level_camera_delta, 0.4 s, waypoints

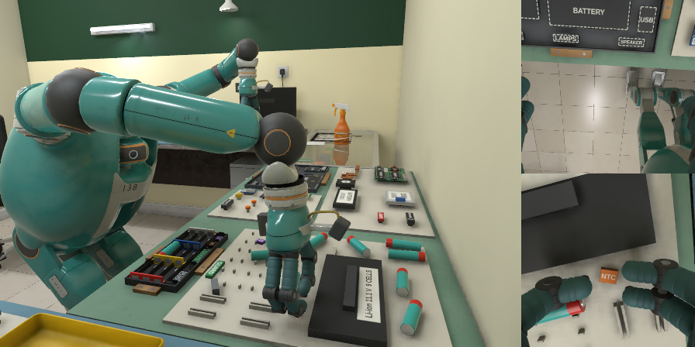R 50 303 461, 11 99 -7, -45 -1 -89, 23, tips 0 -21 129, 12 18 131, -12 19 131. L -42 123 1237, 0 100 0, -29 0 -96, 126, tips 0 75 145, 12 -74 147, -12 -74 147. Base. Camera 327, 0 24 97, 100 2 0

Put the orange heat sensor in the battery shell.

R502514500500501500499t500500500i500500499m500501500 L500500500 B500500500
